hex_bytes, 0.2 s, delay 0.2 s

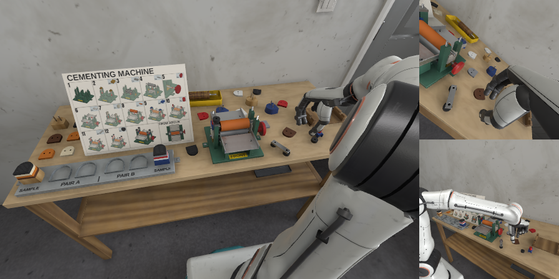R 366 492 551, 0 100 0, -29 0 96, 39, tips 21 36 177, 34 97 178, 9 97 178, -14 57 94, -30 55 85. Base. Head -10 46. Camera 589, 0 72 70, 100 0 0

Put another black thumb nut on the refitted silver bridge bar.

7187948D38007FE64AB68800800800800800800800800800800800800800800800800800800800800
